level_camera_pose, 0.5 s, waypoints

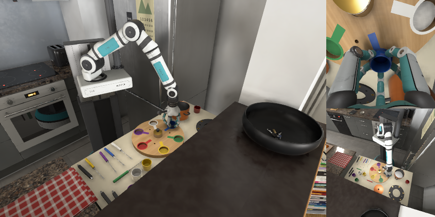R 63 762 967, 0 100 -1, 44 1 90, 46, tips 0 -31 146, 30 -10 146, 18 25 146, -18 26 146, -30 -10 146. Base. Camera 809, 0 55 83, 100 0 0
R516691492500600499544501590046t500500500i500500500m500500500r500500500l500500500 B500500500

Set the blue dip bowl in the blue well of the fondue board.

R516690492500600500544500590049t500498500i501500500m500501500r500501500l498499500
